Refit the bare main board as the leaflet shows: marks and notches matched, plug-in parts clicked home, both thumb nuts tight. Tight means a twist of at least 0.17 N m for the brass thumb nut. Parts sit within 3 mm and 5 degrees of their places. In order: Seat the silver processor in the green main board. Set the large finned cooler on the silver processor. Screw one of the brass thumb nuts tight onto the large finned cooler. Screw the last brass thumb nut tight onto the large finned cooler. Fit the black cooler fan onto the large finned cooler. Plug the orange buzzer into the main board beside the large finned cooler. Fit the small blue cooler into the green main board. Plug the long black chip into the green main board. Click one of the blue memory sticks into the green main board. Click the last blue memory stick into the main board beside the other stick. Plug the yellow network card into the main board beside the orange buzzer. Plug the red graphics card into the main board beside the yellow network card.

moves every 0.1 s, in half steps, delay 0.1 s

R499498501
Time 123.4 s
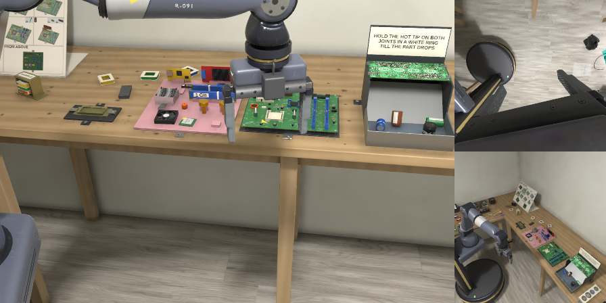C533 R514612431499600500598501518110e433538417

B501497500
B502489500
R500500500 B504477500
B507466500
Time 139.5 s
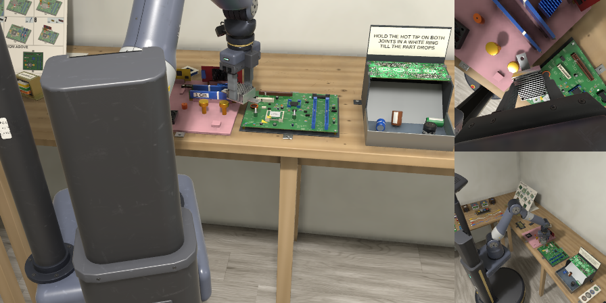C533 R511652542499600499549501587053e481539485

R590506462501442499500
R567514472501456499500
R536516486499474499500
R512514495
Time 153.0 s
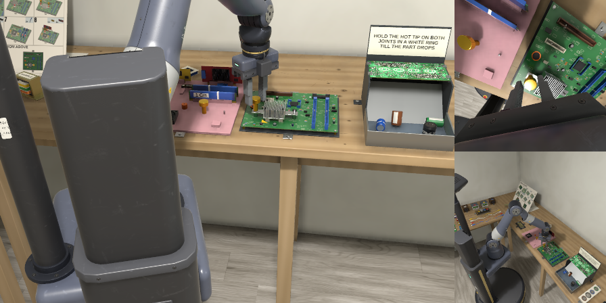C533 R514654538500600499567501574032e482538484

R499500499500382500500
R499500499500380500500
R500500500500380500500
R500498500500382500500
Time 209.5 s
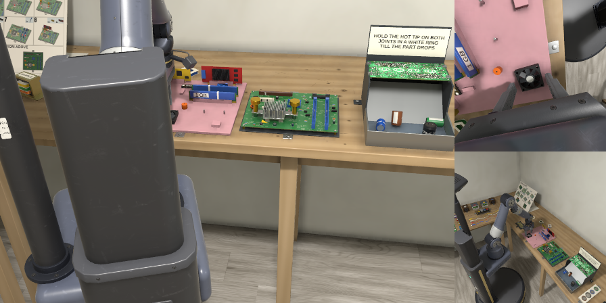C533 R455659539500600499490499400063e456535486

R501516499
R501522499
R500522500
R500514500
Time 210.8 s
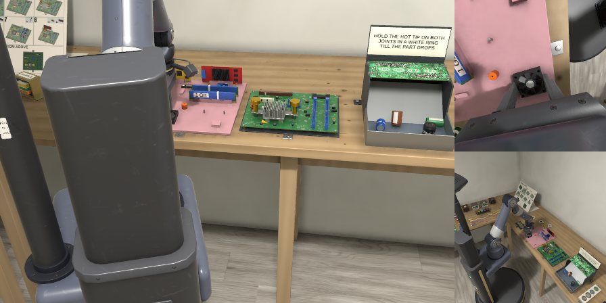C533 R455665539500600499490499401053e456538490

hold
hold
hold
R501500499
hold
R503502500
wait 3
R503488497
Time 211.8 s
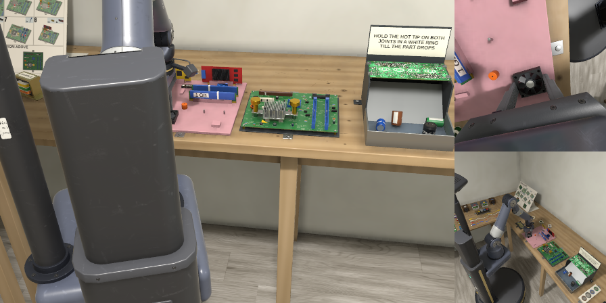C533 R455665539500600499490499401053e456538490

R510472499
R538444498500502500500
R571424495
R605432494500502500500
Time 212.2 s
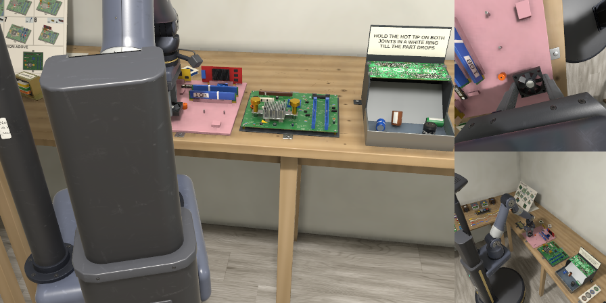C533 R463654538500600499489499401053e459533482

R626456494500504500500
R634480493
R638492492499502499500
R639500493499504499500
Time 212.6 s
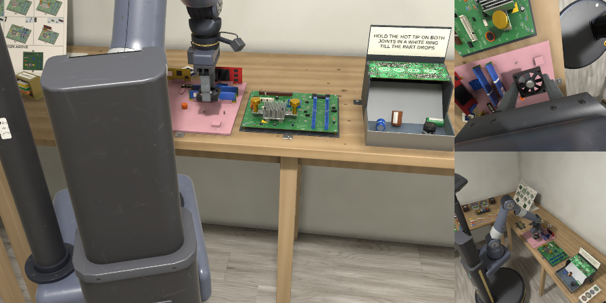C533 R491648537499600499487499401053e471532479

R636502493
R634502493500504497500
R619502495
R585508496
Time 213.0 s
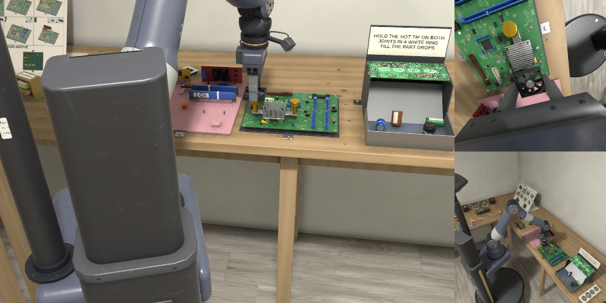C533 R519648536500600499484499401053e484537481

R550516496
R520516498
R506514500500502500500
R499508501
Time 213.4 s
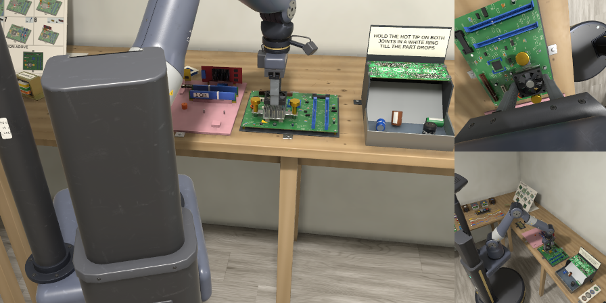C533 R526651536500600499483499401053e488540482

hold
R499500499
hold
R499500499
R499502499
R497506500
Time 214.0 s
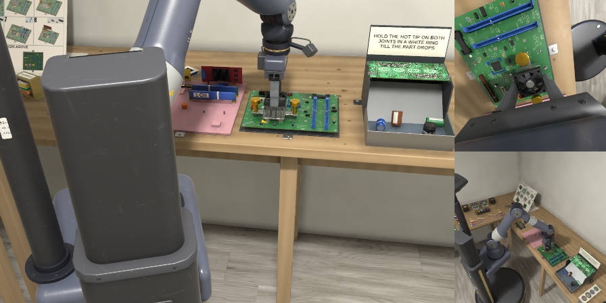C533 R526652536500600499483499401053e488540483

R499510499
R499514499
R499516499
R500518500
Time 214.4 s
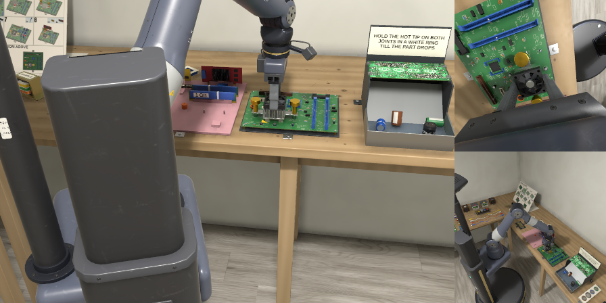C533 R526654536500600499483499401053e489541484

R500528500
R499534499
R500534500
hold
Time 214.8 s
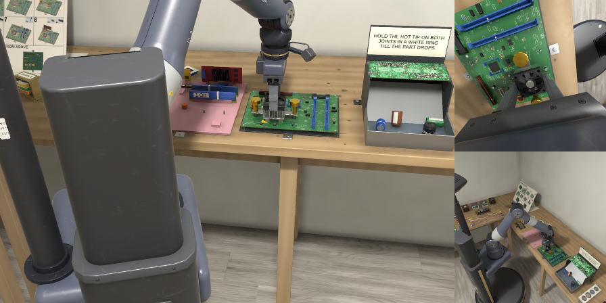C533 R526655536500600499483499401053e489541484

R500524500
R500512500
R500504500
R500498500
R500496500
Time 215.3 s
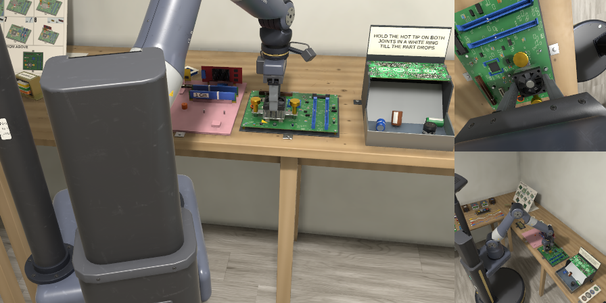C533 R526655536500600499483499401053e489541484

hold
hold
R500496500501498501510
R500496500501498501508
R500498500
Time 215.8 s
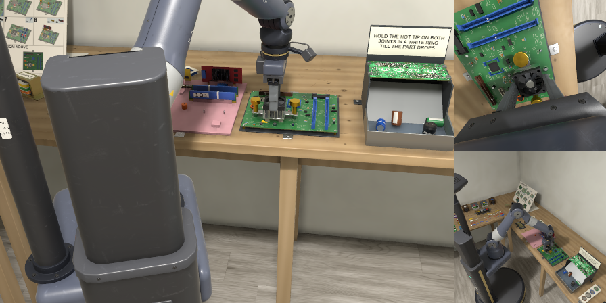C533 R526654536500600500484500401059e489541483

hold
R499496499
R500486497
R494476500
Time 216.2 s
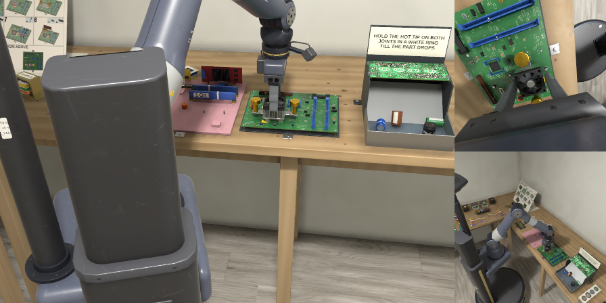C533 R526654536500600500484500401061e488540483

R486472502500498500500
R461478511500490500500
R428488519500482500500
R401498527500476500464
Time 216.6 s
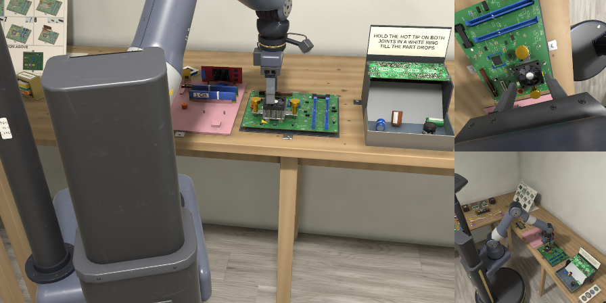C533 R520649538500600500489500401061e483537482

R386500532500472500500
R382500533500470500500
R381498535500470500500
R382502533499470501500
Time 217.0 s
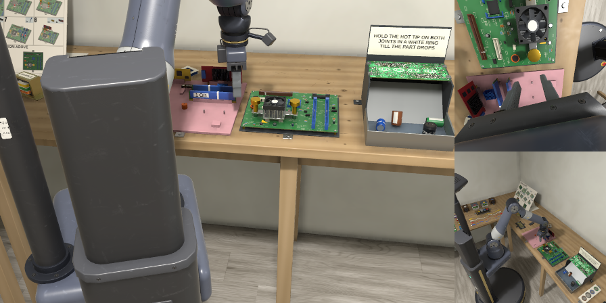C533 R495649545501600499510499401034e471536484

R381510532499470501500
R394524528501474501500
R414542524501478501500
R448546514501486501500
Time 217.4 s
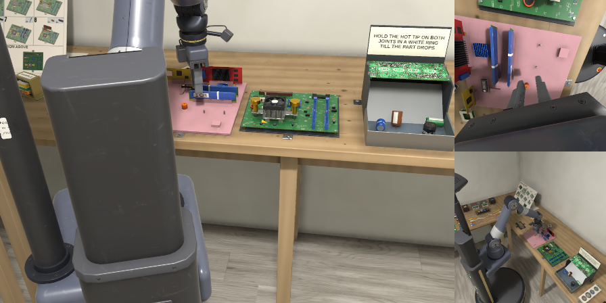C533 R471652551501600499531499405025e462538490

R477534507
R494516500
R500506500
R501502499
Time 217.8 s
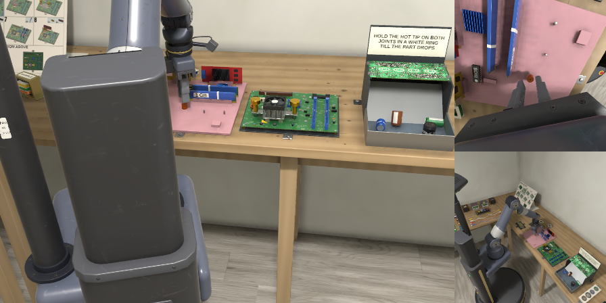C533 R466659553500600500535499406025e461541494

hold
hold
R501506499
R500514497
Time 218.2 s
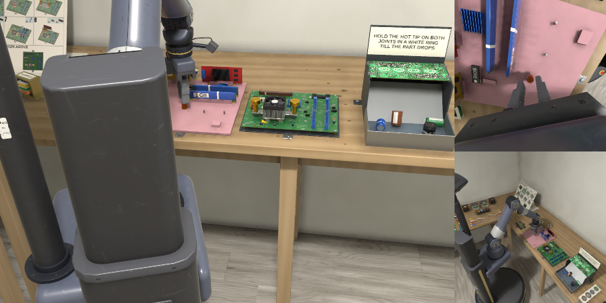C533 R466659553500600500535500406025e461541494

R499520499
R500520500
R500514500
R501506499
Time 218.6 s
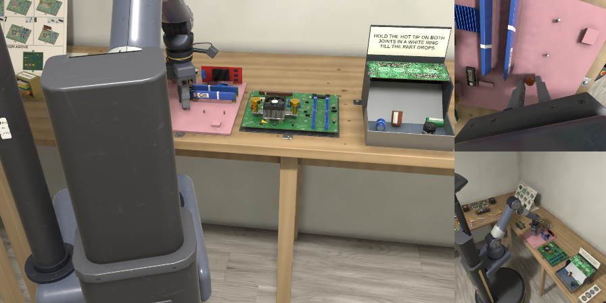C533 R466664553500600499535499406025e461543496

hold
R501500499500500500482
hold
hold
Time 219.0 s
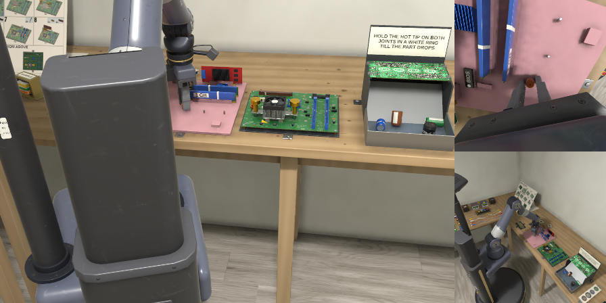C533 R466664553500600499535499406019e461543497

hold
hold
hold
R501488499
R506476497500498500500
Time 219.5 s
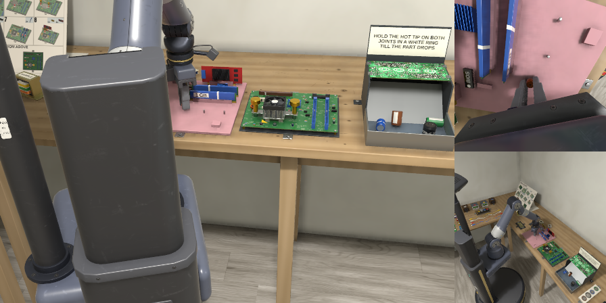C533 R466664553500600499535499406014e461543496

R529466496500494500500
R555464496500490500500
R588474493500486500500
R612490490500484500500
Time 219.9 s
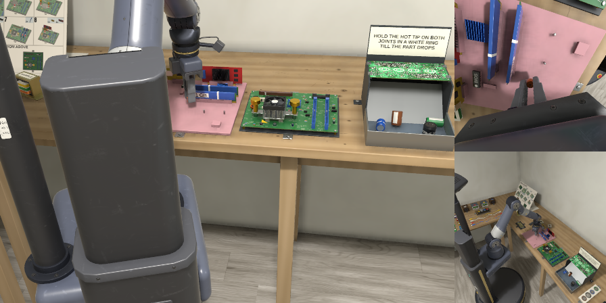C533 R475657553500600500540500408014e466540492

R622500490500482500500
R621500491499480499500
R615500491499482499500
R597500491500484500500
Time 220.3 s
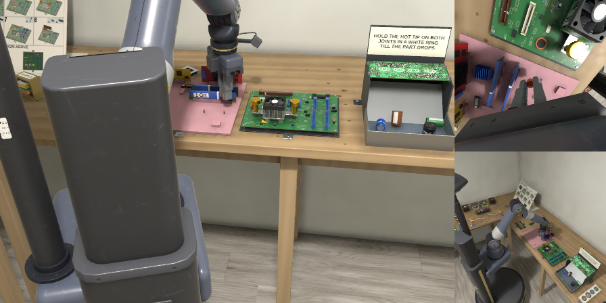C533 R501657551500600499552499415014e479543492

R565504495501490499500
R534510496500494497500
R511512498
R501510499500500500500
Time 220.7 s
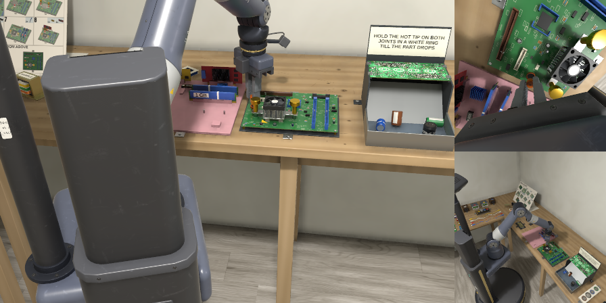C533 R513659550500600499558499419014e484545493

hold
hold
hold
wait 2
R499498499
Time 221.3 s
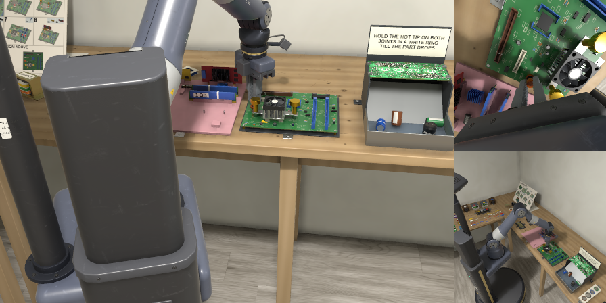C533 R513659550500600499558499418014e484546493

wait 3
R500502500
R500506500
R499510499
R499514499
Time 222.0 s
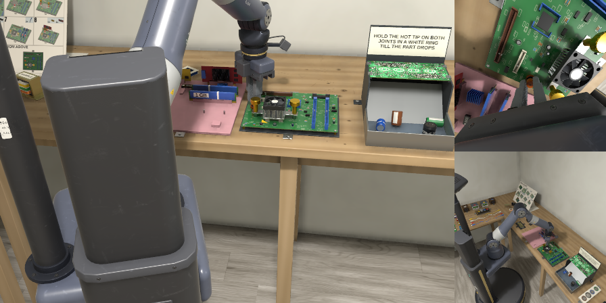C533 R513661550500600499558499418014e485546494

R499516499
R499518499
R499522499
R499530499
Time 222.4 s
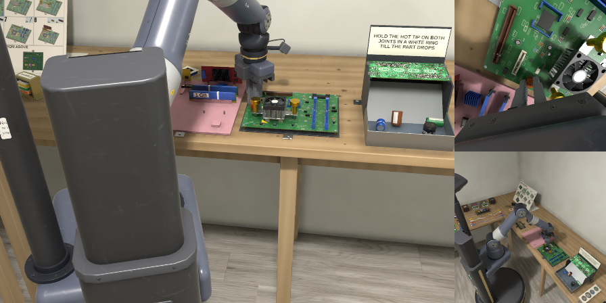C533 R513663550500600499558499418014e485547494

R499530499
R499528499
R499520499
R499508499
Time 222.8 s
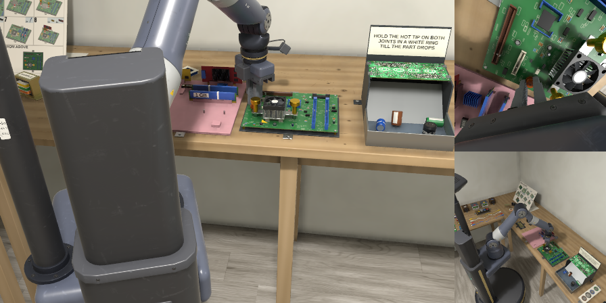C533 R513663550500600500558499418014e485547494

R499502499
R499494499
hold
hold
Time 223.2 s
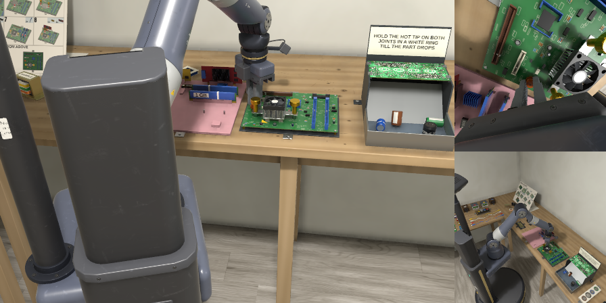C533 R513663550500600499558499418014e485547494

hold
R499498499
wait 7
R499498499500500500510
R499496499500500500509
R499494499
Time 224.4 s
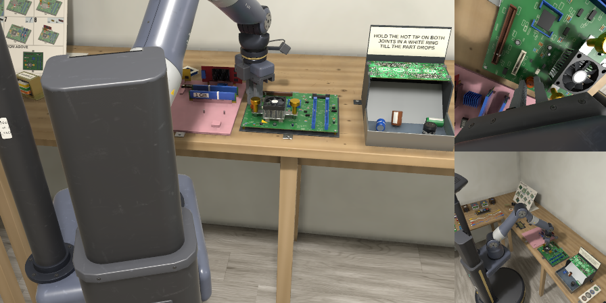C533 R513662550500600499558499419024e485547494

hold
R500496500
R499490499
R499476499
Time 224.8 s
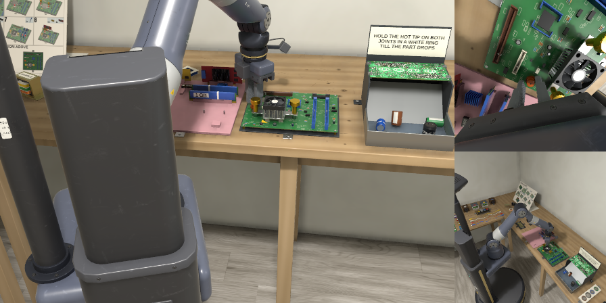C533 R513661550500600499558499419023e485546494

R500454497
R500440500
R497448503500496500500
R491468511500488500500
